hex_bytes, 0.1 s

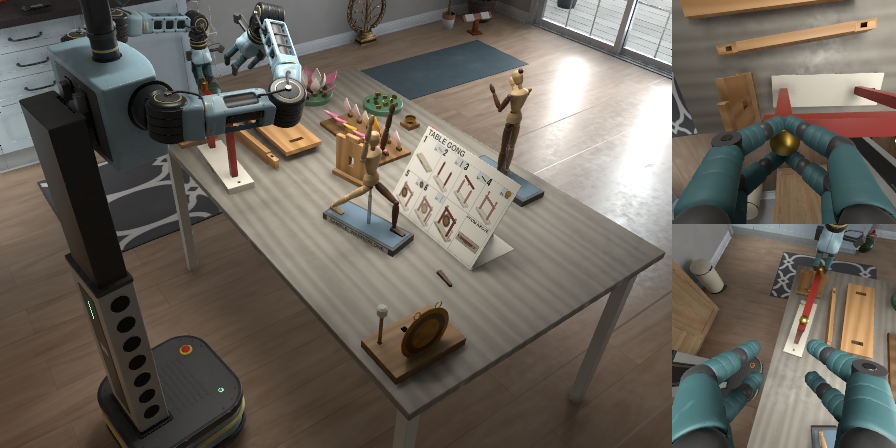R -274 736 1689, -47 78 41, 65 -1 76, 44, tips 19 -30 130, 19 30 131, -19 30 131, -19 -30 131. L -469 964 2049, 0 100 0, 46 0 -89, 0, tips 19 6 130, 19 -5 130, -19 -5 129, -19 7 129. Base. Camera 1266, 1 62 79, 100 -1 0

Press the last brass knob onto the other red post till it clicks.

7FA8027FD8008008009AB8008008008008008008008008008008008008038057FF800800800FFF800800800800800800800800800800800800800800800
